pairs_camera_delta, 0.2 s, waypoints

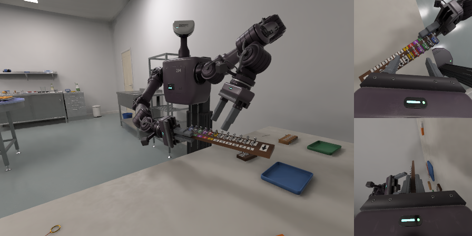R 43 64 556, 75 13 -65, 17 91 38, 12. L 138 12 524, -42 87 25, -18 -35 92, 70. Camera 295, -2 -97 -23

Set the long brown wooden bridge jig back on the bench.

R: position x=+4 y=-12 z=+2 rotation rx=-0.4 ry=-3.8 rz=-1.5 grip=-12 | L: position x=+4 y=-13 z=+3 rotation rx=+0.4 ry=+3.1 rz=+4.4
